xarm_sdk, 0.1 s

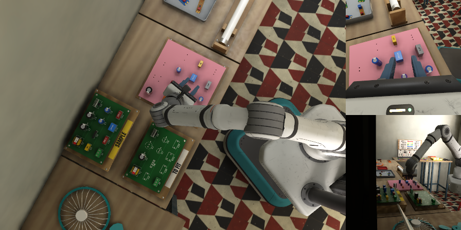R 523 255 56, 16 -72 -68, -98 -22 0, 37. Camera 373 453 1430, 7 -5 -100, -61 -79 0
arm.set_servo_cartesian([522.5, 254.8, 56.1, -179.9, -47.3, -77.5])
arm.set_gripper_position(283)

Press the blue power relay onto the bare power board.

arm.set_servo_cartesian([542.7, 228.8, 48.6, -179.9, -49.1, -66.0])
